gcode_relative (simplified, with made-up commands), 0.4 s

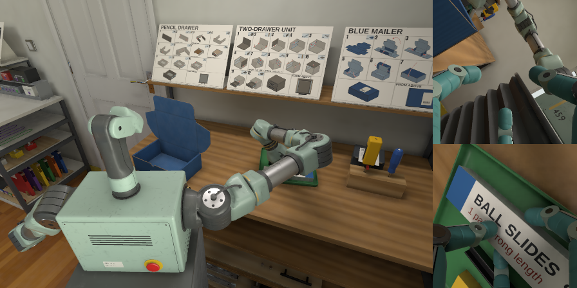R 447 -515 24, -9 -54 -84, 13 83 -55, 37, tips 0 -18 141, 33 13 145, -25 9 144. L 302 42 80, -5 -98 17, 4 16 99, 60, tips 0 38 146, 33 -19 147, -33 -19 146. Base. Camera -441 -265 738, 84 6 -53, 4 -100 -4

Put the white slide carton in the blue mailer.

T1 G91 G1 X0.3 Y1.3 Z27.9 A0.0 B0.0 C0.0 S21.7
T1 M100 (thumb) 0.0 -0.8 1.1
T2 G91 G1 X0.1 Y-0.3 Z0.0 A0.0 B0.0 C0.0 S60.6
